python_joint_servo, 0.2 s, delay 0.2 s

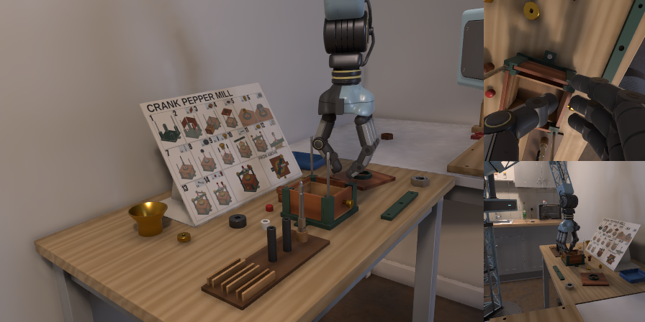R joints -49 52 -29 114 54 28 97, 582 250 934, -1 0 -100, -45 -89 1, 15, tips 0 -21 175, 30 17 178, 0 18 178, -30 17 178. Torso joints 692. Base. Camera -302 478 1212, 96 0 -28, -2 -100 -6
arm.servo_j([-0.856, 0.914, -0.503, 1.996, 0.944, 0.494, 1.687])
arm.gripper.move(0.015)
arm.move_thumb(0.000, -0.021, 0.175)
arm.move_index(0.030, 0.017, 0.178)
arm.move_middle(0.000, 0.018, 0.178)
arm.move_ring(-0.030, 0.017, 0.178)
torso.move(0.692)
base.move(0.000, 0.000, 0.000)

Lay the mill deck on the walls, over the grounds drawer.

arm.servo_j([-0.828, 0.922, -0.497, 1.971, 0.917, 0.501, 1.633])
arm.gripper.move(0.017)
arm.move_index(0.030, 0.019, 0.178)
arm.move_middle(0.000, 0.019, 0.178)
arm.move_ring(-0.030, 0.019, 0.178)
